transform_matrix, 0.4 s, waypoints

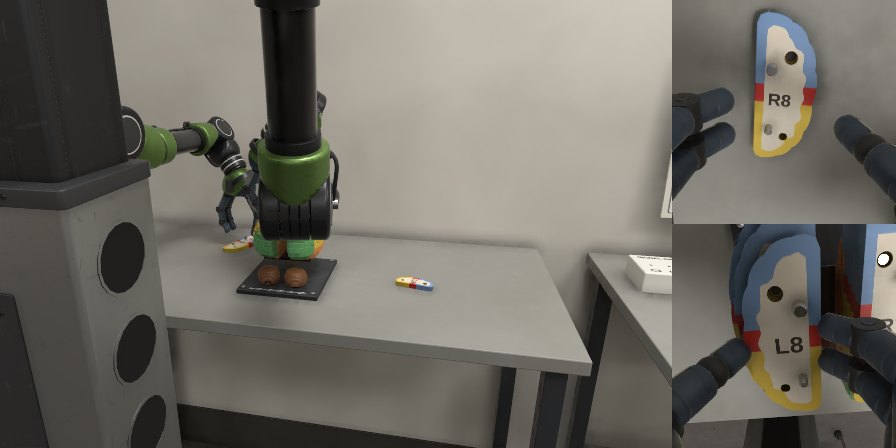R 477 -57 150, 1 -1 -100, 0 -100 1, 40, tips 0 -29 145, 12 28 146, -12 28 146. L 622 79 50, 0 1 -100, -31 -95 -1, 60, tips 0 39 146, 12 -38 147, -12 -37 146. Base. Camera -474 -390 452, 93 19 -32, 20 -98 0
right matrix: 1.000 0.002 0.007 0.477 0.002 -1.000 -0.007 -0.057 0.007 0.007 -1.000 0.150; gripper: 0.040; thumb: 0.000 -0.029 0.145; index: 0.012 0.028 0.146; middle: -0.012 0.028 0.146
left matrix: 0.950 -0.311 0.004 0.622 -0.311 -0.950 0.011 0.079 0.001 -0.012 -1.000 0.050; gripper: 0.060; thumb: 0.000 0.039 0.146; index: 0.012 -0.038 0.147; middle: -0.012 -0.037 0.146
base: 0.000 0.000 0.000

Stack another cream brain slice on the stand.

right matrix: 1.000 -0.003 0.005 0.477 -0.003 -1.000 -0.013 -0.057 0.005 0.013 -1.000 0.142; gripper: 0.025; thumb: 0.000 -0.016 0.141; index: 0.012 0.018 0.144; middle: -0.012 0.018 0.144
left matrix: 0.951 -0.310 0.001 0.622 -0.310 -0.951 0.002 0.079 0.000 -0.002 -1.000 0.050; gripper: 0.059; index: 0.012 -0.037 0.147; middle: -0.012 -0.038 0.146
base: -0.001 0.000 0.000
